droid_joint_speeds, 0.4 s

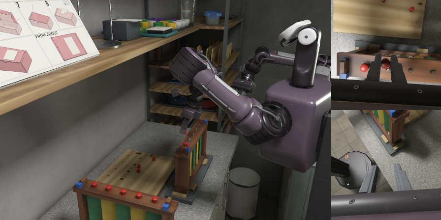R joints 133 75 -121 109 -68 42 50, 450 -243 295, 5 61 -79, 100 -8 0, 30. L joints 139 33 -122 122 -72 15 16, 453 158 271, 27 13 -95, 40 -92 -1, 16. Torso joints 840. Base. Camera -315 1049 828, 65 -66 -37, -71 -70 0

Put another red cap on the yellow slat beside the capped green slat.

[0.00, 0.00, 0.00, 0.00, 0.00, 0.00, 0.00, 0.72, -0.07, -0.08, 0.03, 0.11, 0.05, -0.08, 0.23, 1.00, 0.001, 0.000, 0.000, 0.000]
